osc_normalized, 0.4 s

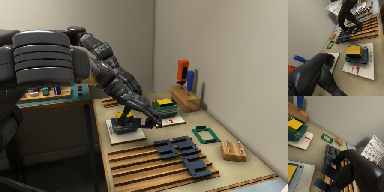R 521 -99 110, 9 -2 -100, 98 -17 9, 91, tips 16 -24 117, 22 82 125, 4 82 126, -13 117 116, -28 113 96. L 471 143 105, 6 -4 -100, -80 59 -7, 96, tips 16 20 119, 21 -113 120, 4 -98 126, -13 -114 118, -28 -111 98. Base. Camera 455 -765 529, 10 90 -42, 99 -11 0

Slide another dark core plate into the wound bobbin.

[-0.115, 0.234, -0.081, -0.005, 0.001, 0.428, -0.59, 0.000, 0.000, 0.000, 0.000, 0.000, 0.000, 0.000, 0.000, 0.000, 0.000, 0.000, 0.000, 0.000, 0.000, 0.000, 0.000, 0.000, 0.000, 0.000, 0.000, 0.000, -1.00, 0.000, 0.000, 0.000, 0.000, 0.000, 0.000, 0.000, 0.000, 0.000, 0.000, 0.000, 0.000, 0.000, 0.000, 0.000, 0.000, 0.000, 0.000]
